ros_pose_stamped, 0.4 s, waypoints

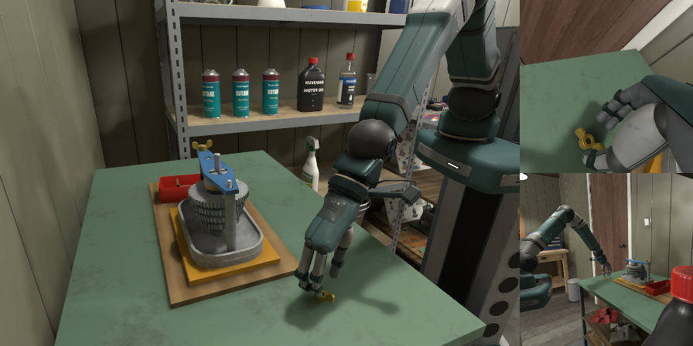R 562 373 822, 0 0 -100, 82 58 0, 38, tips 15 20 125, 24 73 126, 7 73 126. Camera 717 762 1176, -11 -92 -38, -99 12 1
pose: {position: {x: 0.5618, y: 0.3731, z: 0.8221}, orientation: {x: 0.459, y: 0.888, z: 0.000, w: 0.001}}
gripper: {position: 0.0379}
thumb: {thumb_x: 0.0149, thumb_y: 0.0198, thumb_z: 0.1247}
index: {index_x: 0.0238, index_y: 0.0728, index_z: 0.1259}
middle: {middle_x: 0.0067, middle_y: 0.0725, middle_z: 0.1255}

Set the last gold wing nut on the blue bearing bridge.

pose: {position: {x: 0.5623, y: 0.3739, z: 0.7941}, orientation: {x: 0.459, y: 0.888, z: 0.000, w: 0.000}}
gripper: {position: 0.0273}
thumb: {thumb_x: 0.0150, thumb_y: 0.0251, thumb_z: 0.1237}
index: {index_x: 0.0237, index_y: 0.0653, index_z: 0.1249}
middle: {middle_x: 0.0066, middle_y: 0.0657, middle_z: 0.1245}
